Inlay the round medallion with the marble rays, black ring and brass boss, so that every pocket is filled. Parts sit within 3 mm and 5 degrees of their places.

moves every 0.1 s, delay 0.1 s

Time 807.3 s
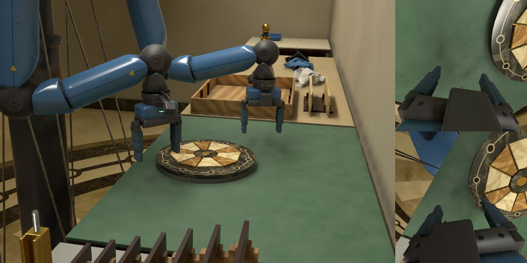C518 R477601524500600500582499557094e400562511 L550606587500600500400500492094e474560607

hold
hold
hold
hold
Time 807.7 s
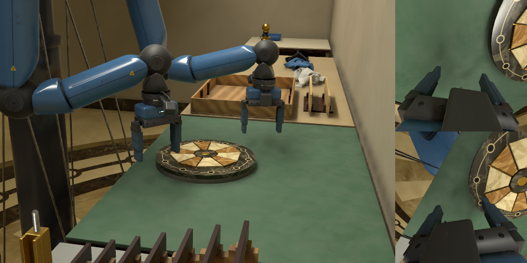C518 R477601524500600500582500557094e400562511 L550606587500600500400500492094e474560607

hold
hold
hold
hold
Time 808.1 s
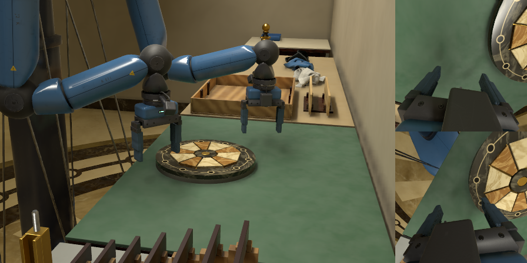C518 R477601524500600500582500557094e400562511 L550606587500600500400500492094e474560607

done
